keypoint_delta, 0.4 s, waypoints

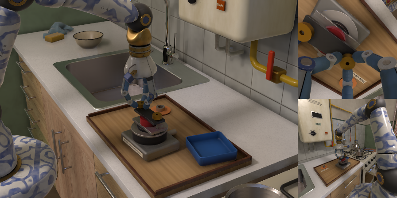R -30 521 1038, 1 100 0, -66 1 75, 20, tips 0 -18 146, 16 9 146, -16 9 146. Base. Camera 660, -1 44 90, 100 2 0

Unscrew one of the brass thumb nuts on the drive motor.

R500498500499500532501500469t500512494i485491491m515492492
